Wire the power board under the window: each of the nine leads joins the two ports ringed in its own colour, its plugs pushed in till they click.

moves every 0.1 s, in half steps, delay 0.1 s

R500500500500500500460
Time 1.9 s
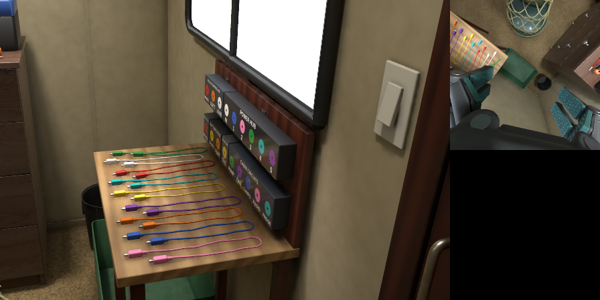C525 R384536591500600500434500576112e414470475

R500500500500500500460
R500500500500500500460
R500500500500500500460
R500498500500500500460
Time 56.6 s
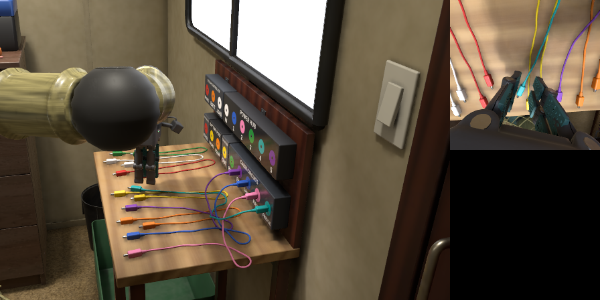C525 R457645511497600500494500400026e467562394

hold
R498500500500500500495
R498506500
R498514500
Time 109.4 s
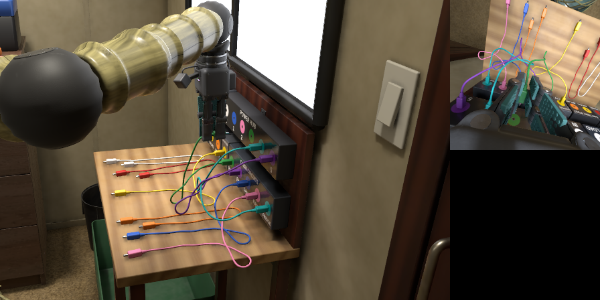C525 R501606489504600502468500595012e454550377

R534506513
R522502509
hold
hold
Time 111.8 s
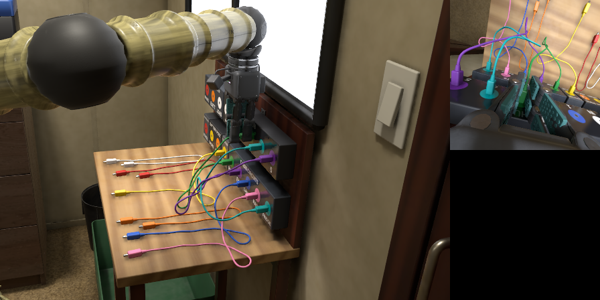C525 R512608493500600500468500595012e459545386

hold
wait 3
R500500502500500500500
hold
hold
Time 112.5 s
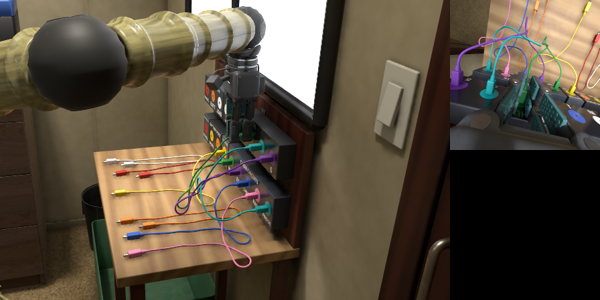C525 R512608493501600500468501595012e459545386

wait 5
R498500502500500500514
hold
hold
R500498500
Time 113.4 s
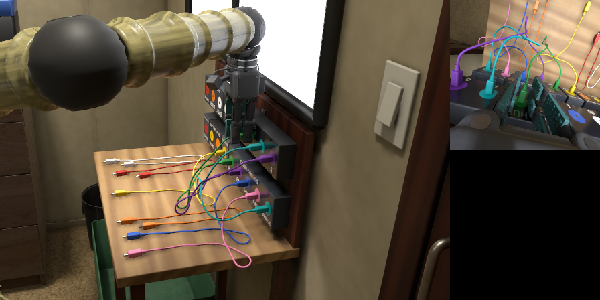C525 R512608493501600500468501595026e459545386

hold
R494494498500500498500
R486488496502498498500
R468480489502492498500
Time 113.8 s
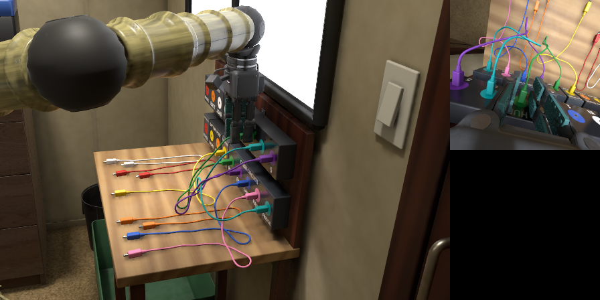C525 R511607493502600500468500595026e458545385

R450474485500482498500
R441476482500460498500
R439482482500436500500
R441490482500416500500e485538464
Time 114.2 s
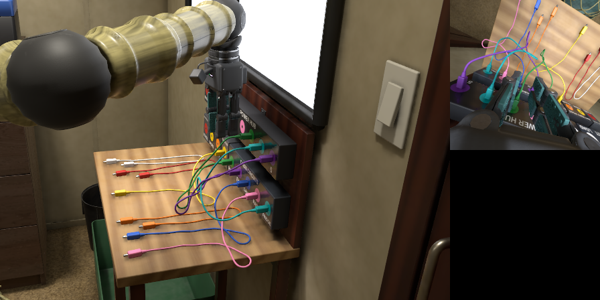C525 R499602489503600502442501582026e454550377

R444496484500400498500e487542468
R446500486500392498500e487540470
R444500486500392500500
R444500486500392500500
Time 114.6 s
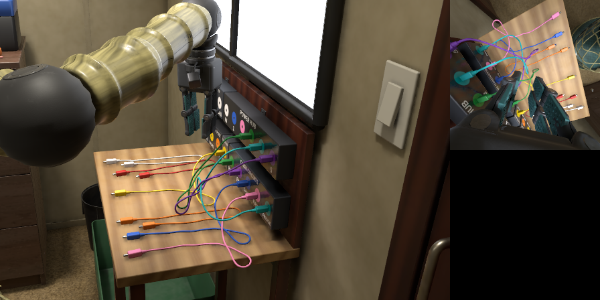C525 R488602485503600504402502519026e451558370

R444502484500390502500
R446510484500390502500
R446520486500392502500
R446542486500392502500
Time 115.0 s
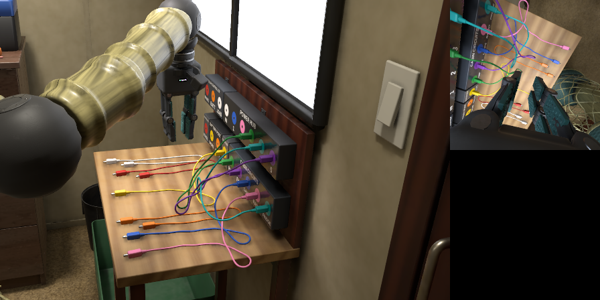C525 R476604482499600505419502442026e448566364

R446562486500392502500
R448584484500392502500
R448596484498392502500
R452602487498402502500
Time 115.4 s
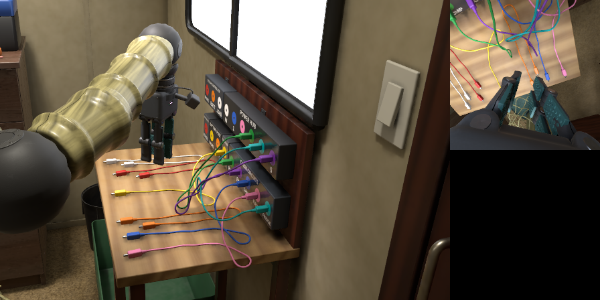C525 R465621479495600502485501401026e446575361

R458602489498416502500
R470592493500440502500
R480580495500462502500
R490556498500482500500
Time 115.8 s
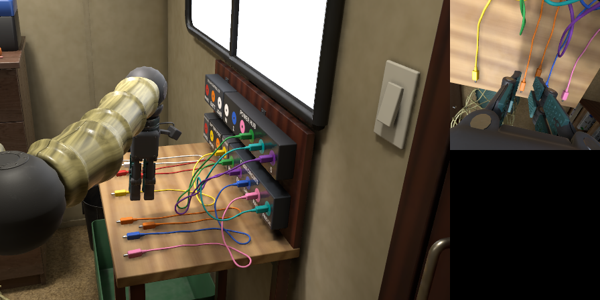C525 R459641477494600498532500405026e445579360

R496536500500494500500
R500516500
hold
hold
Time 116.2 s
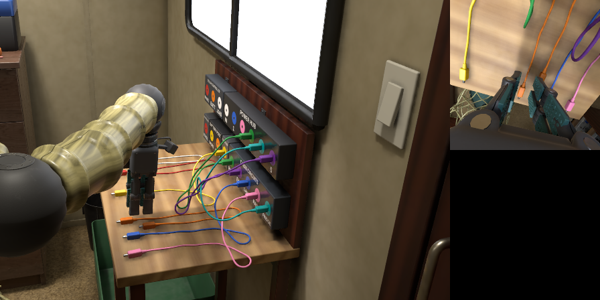C525 R458646477494600498534500406026e445580360

hold
R498504502500502500495
R496512500498504500500
R496524498498506502500
R496530500498506502500
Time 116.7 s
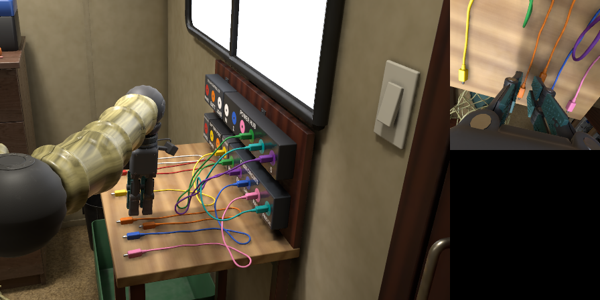C525 R458648477494600497532500405021e445579360

R498528500
R498518500
hold
hold
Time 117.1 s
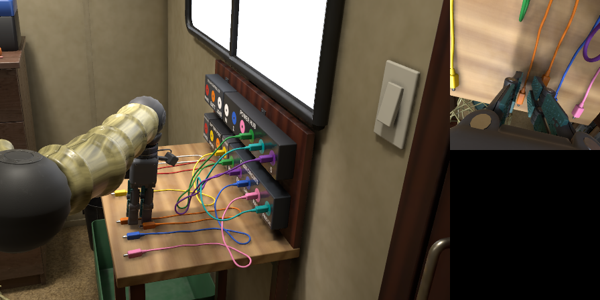C525 R458653477493600497530499405021e446579361

R500500502500500500479
hold
hold
hold
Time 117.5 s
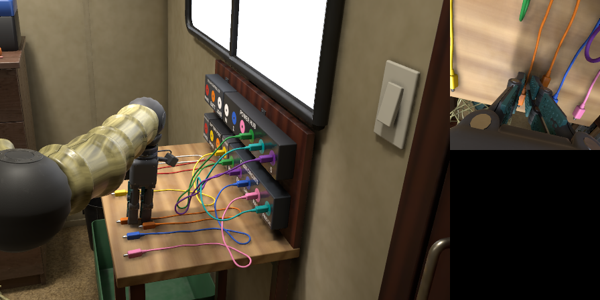C525 R458653477493600497530499405012e446578361

hold
hold
R500488500
R500474502500502500500
R502452508500510500500
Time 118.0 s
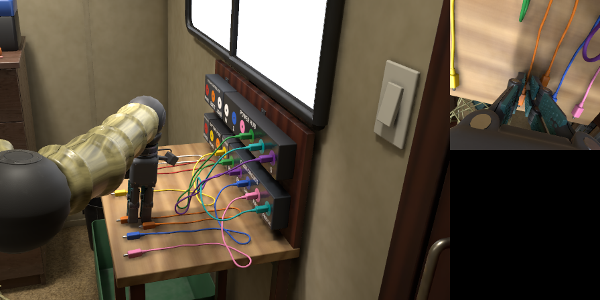C525 R458651477493600497530500405012e445579360

R503430520500524500500
R511410538500548500500
R516402555500570502500
R520400569500586502500e533422547
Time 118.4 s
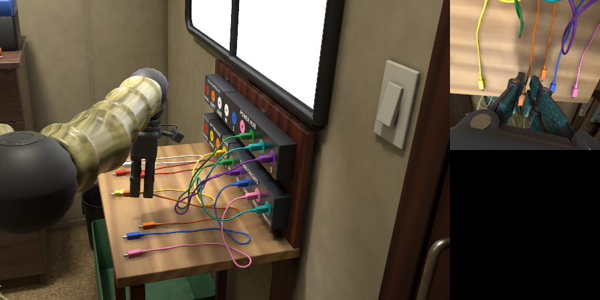C525 R460636482492600499504500400012e448574363

R522402575502594502500e530420557
R524406579502600500500e526418557
R526404581502604500500
R524416581502604500500
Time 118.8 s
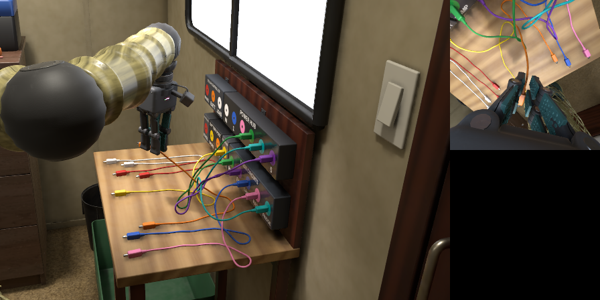C525 R465613500493600506431500428012e455551378

R524434579502602500500
R526454577504600500500e512428562
R526476577504600500500e512436566
R524494575504600498500e512438572
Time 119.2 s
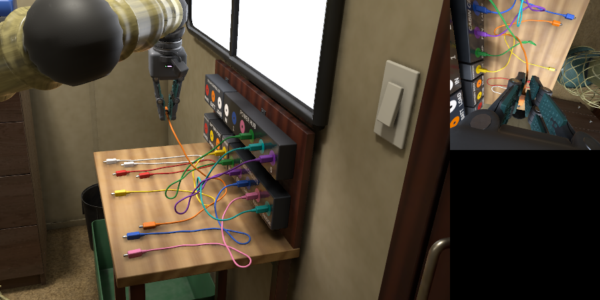C525 R471602517499599511400500494012e458534392

R524510575502598498500e512440582
R524522573502596498500e509442586
R524542571502596498500e511450594
R524560571502594498500e513458602
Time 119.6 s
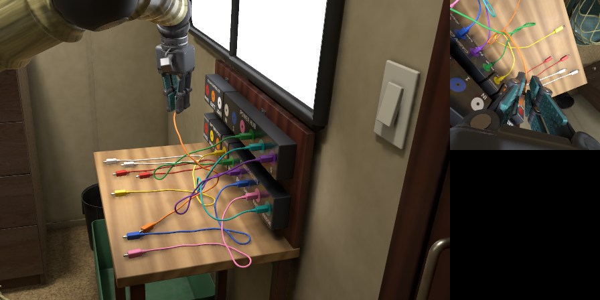C525 R476606533507599509421500561012e460521412

R522582563502584498500e515472606
R520598555502572496500e519490603
R521600539502552496500e522508583
R521594523502528498500e522522561
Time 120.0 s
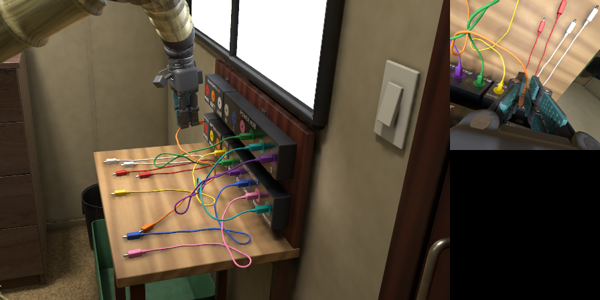C525 R481625545513599504463501593012e464518434

R522576511502512500500e519528537
R522556507e515526522
R518532505
R514512504
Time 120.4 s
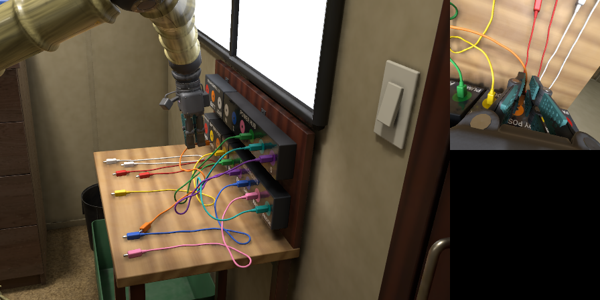C525 R485637547512599504468500595012e467523440

R506502500
hold
hold
hold
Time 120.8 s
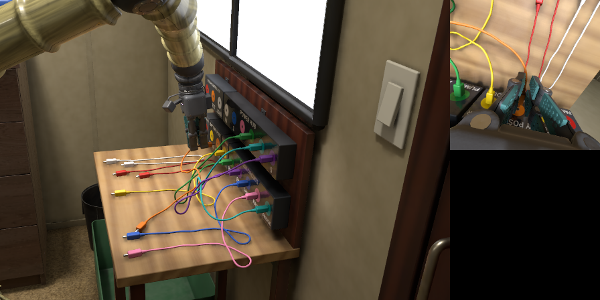C525 R486637547513599505468500595012e467523440

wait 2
R502500502
R508500504
R510500504498500500500
R510500504
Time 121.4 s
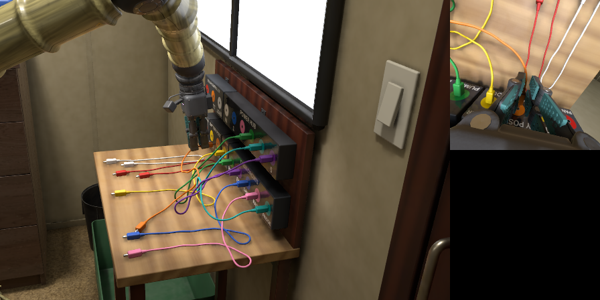C525 R487637548513599504468500595012e468523441

R510498504
R510498504
R512500504
R514500504
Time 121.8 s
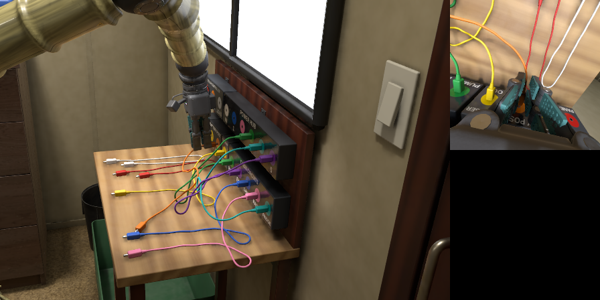C525 R489637548512599503468501595012e468524442

R518500507
R522500507
R524500509
R522500507
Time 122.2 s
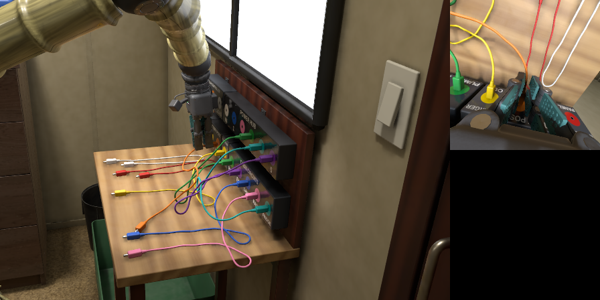C525 R490637549511599503468501595012e468524443

R522500507e504506500
R502502500500500498500e498496498
hold
hold
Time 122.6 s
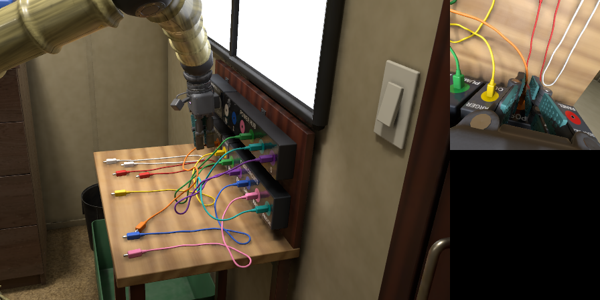C525 R490637549511599503468501595012e468524443

hold
hold
hold
R500500500
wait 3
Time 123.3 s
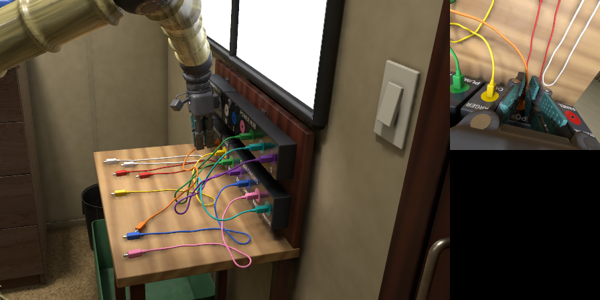C525 R490637549511599503468501595012e468524443

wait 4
R500500500500500500514
hold
hold
hold
R498498502
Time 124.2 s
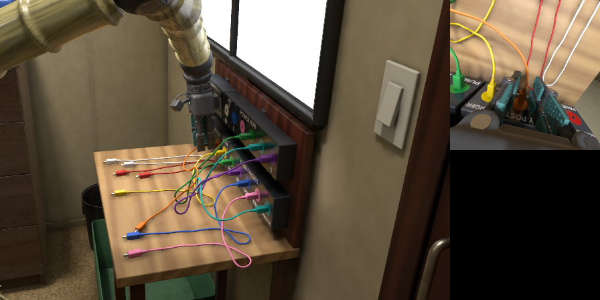C525 R491637549511599503468501595026e468524443

R492490498502500498500
R484478496502500496500
R466456491500492498500
R450436489500480500500e483476461
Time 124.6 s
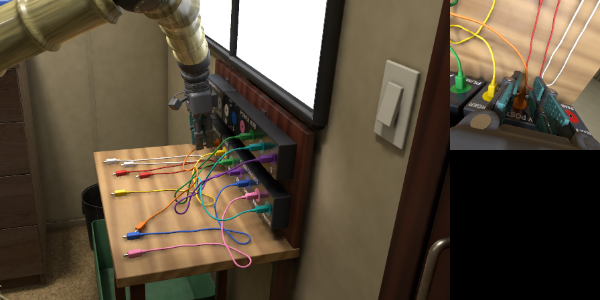C525 R488634548513599504467500594026e466520440

R444416488500458500500e482480445
R446406490498436502500e484486443
R450406497496418502500e489496450
R454414503496404502500e495506460
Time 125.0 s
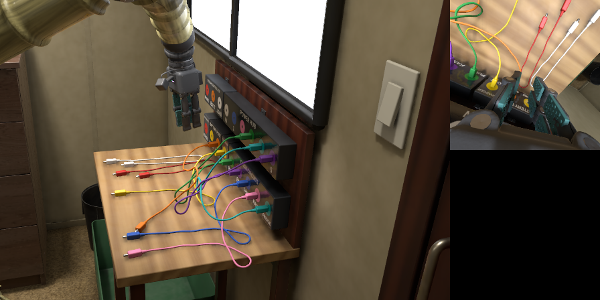C525 R477616546511599508436501577026e463517428

R456430505496396502500e501514470
R456448505496392502500e507520482
R456472505496392502500e510524492
R456490507496392500500e514526502
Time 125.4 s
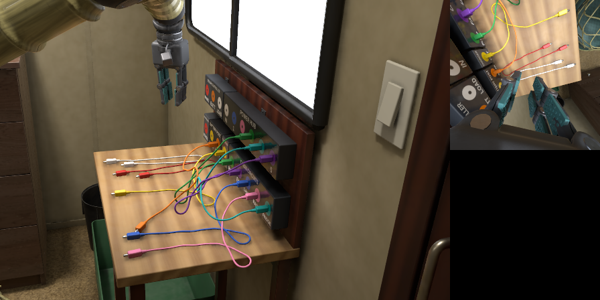C525 R467603546503599510401502510026e463521424

R458508505496392500500e518530509
R456524503496392500500e520530515
R456546505496392500500e521534523
R458566505496392498500e523538529
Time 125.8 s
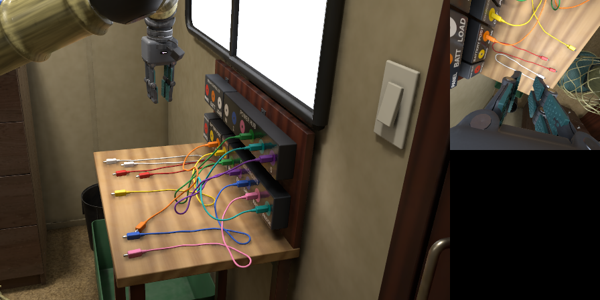C525 R458605547497600507423502436026e467527427

R458586505498392498500e525544533
R458598505498392498500e527548537
R462602503498402498500e525548541
R468602503500418498500e521544539
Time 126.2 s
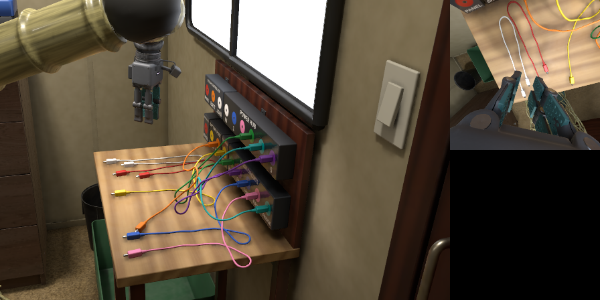C525 R451622548495600502482501402026e471534433

R478590503500442498500e517540533
R486578502500462500500
R492558500500482500500
R498536500
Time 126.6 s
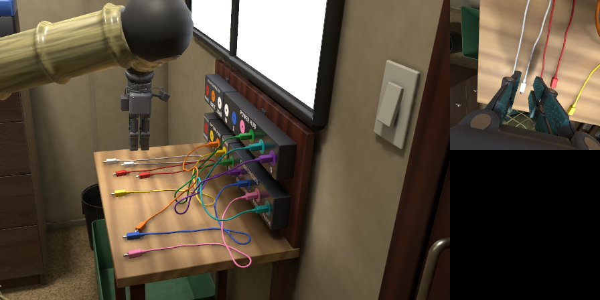C525 R445643549496600499530500405026e476544441

R500516500502500500500
hold
R500498500500500500500
hold
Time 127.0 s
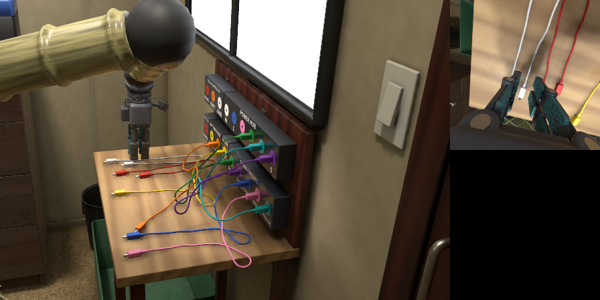C525 R445647548496600499531501405026e476544442

R498500500500500500495
R498504500
R498510498498502500500
R498522498
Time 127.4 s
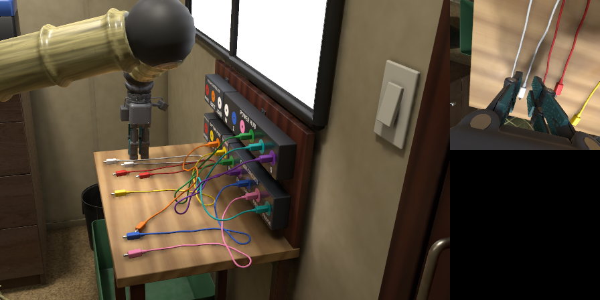C525 R445647548496600499531500405021e476545442

R498530498498502502500e506516506
R500528498e506520504
R500520498
hold
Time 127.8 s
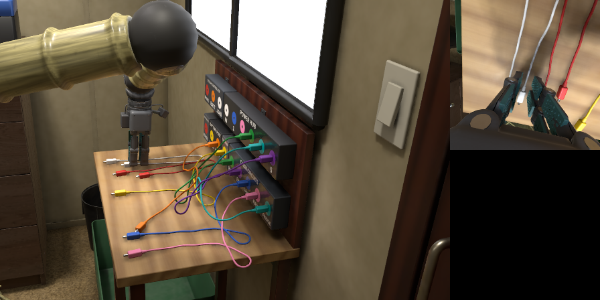C525 R445653548495600498530499405021e477548443

R498502500
R500502500500500500479
hold
hold
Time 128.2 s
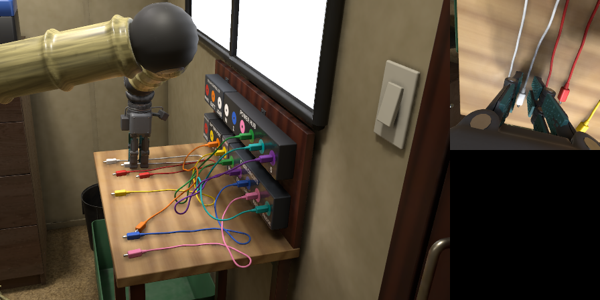C525 R445653548495600498530500405015e477548443

hold
R498500500
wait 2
R500490500
R500476500
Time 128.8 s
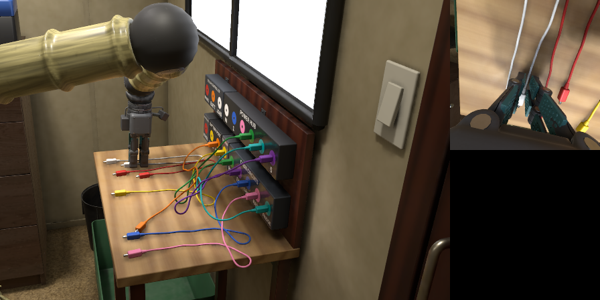C525 R445653548495600498530500405012e477547443

R504454500500510500500
R508434498500522500500e491474474
R518414493500544500500e487470458
R528402489500566500500e481460451
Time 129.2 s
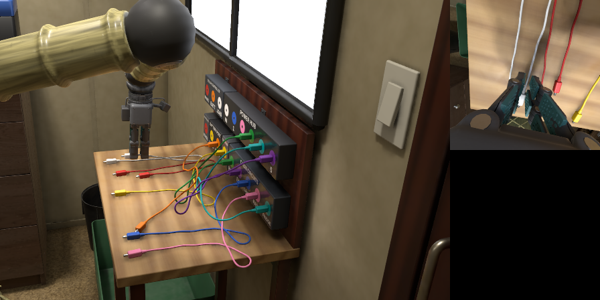C525 R446642547495600499518500402012e475542437

R538396485500586500500e478456445
R545398483500600500500e476458445
R547400481500606500500e474458447
R549402481500606502500e471458453
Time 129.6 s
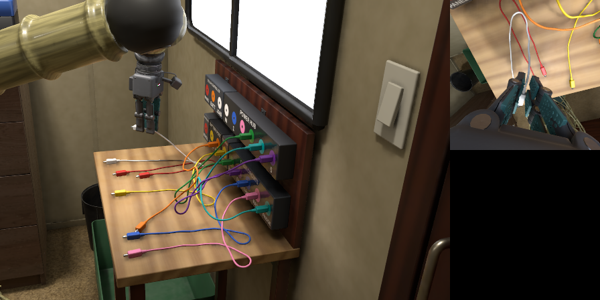C525 R455620544495600503454501411012e470533425

R547416481500606500500e473460461
R547434481500608500500e477466467
R547458481500608500500e481472475
R549478481500608500500e483476481
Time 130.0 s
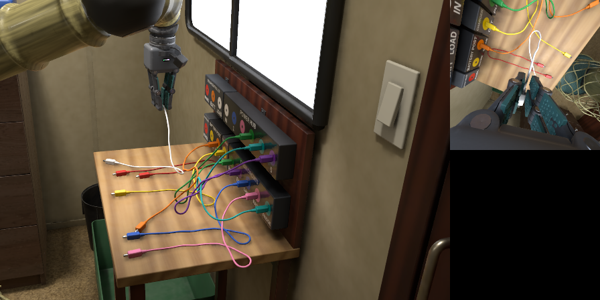C525 R465604540498600507404500471012e465526417

R549492481500608498500e484478486
R547498481500608498500e486480492
R549502481500608498500e486478496
R551506481500606498500e488478502
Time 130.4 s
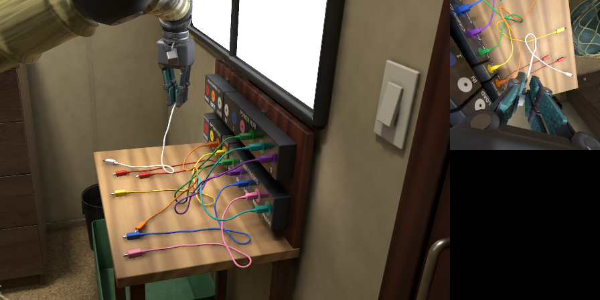C525 R476603535504600507412500548012e461522415

R550514485500594498500e494482510
R550520491500576498500e498486516
R544520497500554498500e501492518
R536514503500532500500
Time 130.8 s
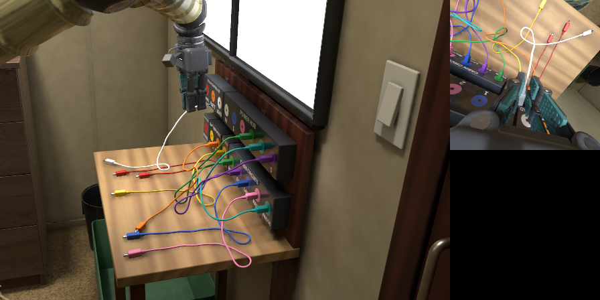C525 R487606533507600503458500591012e461519417

R522506505500516500500
R510502504
R502498502
hold
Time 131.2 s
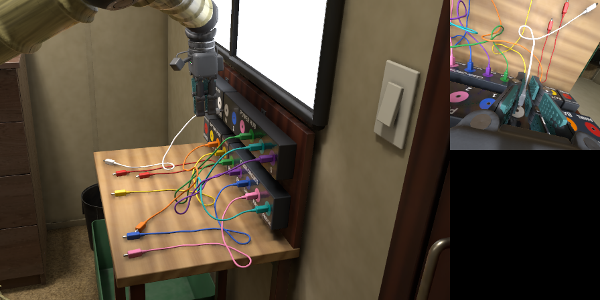C525 R491608533507600502469500595012e461519419

hold
hold
hold
R502498502
R506498502
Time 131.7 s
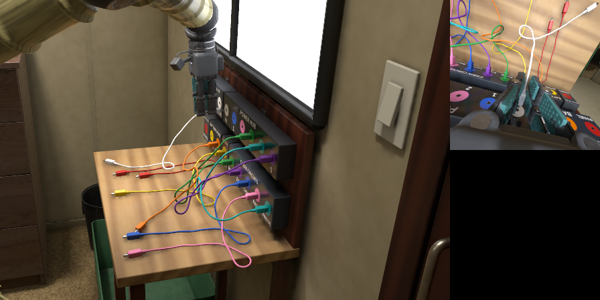C525 R491607533507600502468500595012e461519419

R510498502
R510498504
R510498504
R510500504500498498500
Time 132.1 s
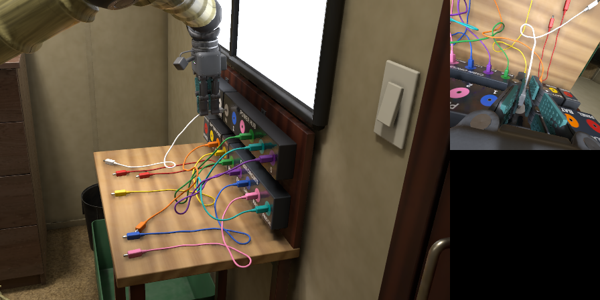C525 R493607534507600502468500595012e462519421

R512500504
R514500506
R516500506
R518500507
